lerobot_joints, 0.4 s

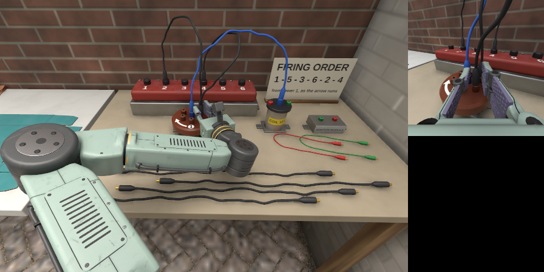R joints -56 104 98 135 -12 -100 74, 785 43 958, 91 41 -7, 42 -91 0, 24. Torso joints 569. Base. Camera 240 5 1308, 76 4 -64, 6 -100 0
{"j1.pos": -56.4, "j2.pos": 103.6, "j3.pos": 97.8, "j4.pos": 134.8, "j5.pos": -11.6, "j6.pos": -99.9, "j7.pos": 73.7, "grip.pos": 20, "t1.pos": 568.8, "forward.pos": 0.0, "left.pos": 0.0, "turn_left.pos": 0.0}

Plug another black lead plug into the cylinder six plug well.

{"j1.pos": -55.9, "j2.pos": 102.8, "j3.pos": 93.7, "j4.pos": 139.1, "j5.pos": -16.1, "j6.pos": -104.6, "j7.pos": 73.3, "grip.pos": 20, "t1.pos": 568.8, "forward.pos": 0.0, "left.pos": -0.1, "turn_left.pos": 0.0}
